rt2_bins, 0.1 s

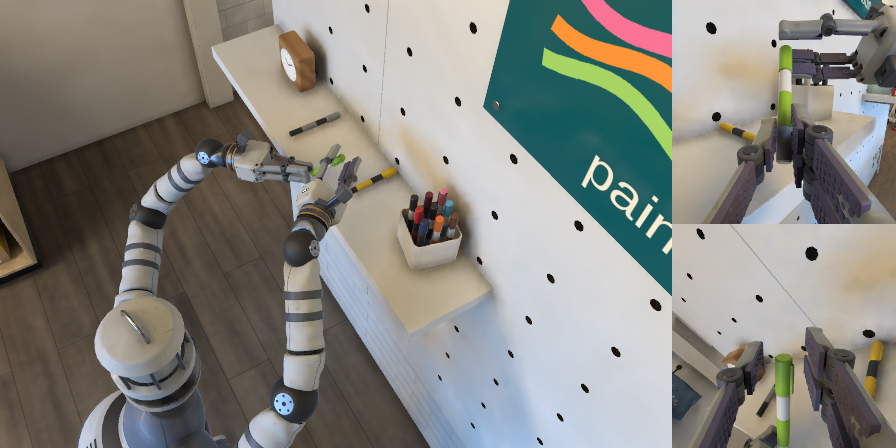R 539 167 1378, 75 66 -3, 49 -58 -66, 36. L 487 245 1298, 64 -76 14, -77 -64 4, 12. Camera 118 -564 2330, 28 51 -81, 87 -49 0

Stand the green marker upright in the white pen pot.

0 128 128 128 128 128 128 240 128 128 128 128 128 128 239
